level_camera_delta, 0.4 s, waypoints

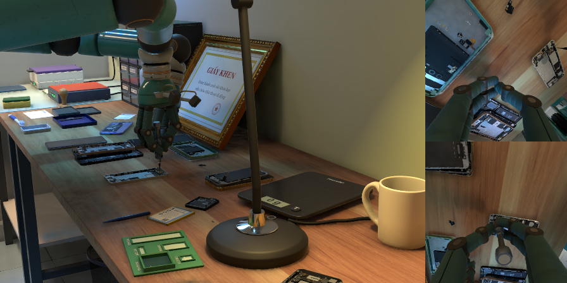R -121 318 1228, 0 100 0, -80 0 -60, 4, tips 0 -10 145, 12 9 146, -12 13 146. L -137 354 1381, -20 95 -23, -34 -29 -90, 0, tips 0 6 145, 12 -4 146, -12 -3 146. Base. Camera 391, -1 25 97, 100 2 0

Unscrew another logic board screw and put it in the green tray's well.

R498500498500595499496t500521489i500489495m500478489 L500500500t500498499i500502499m500502500 B500500500
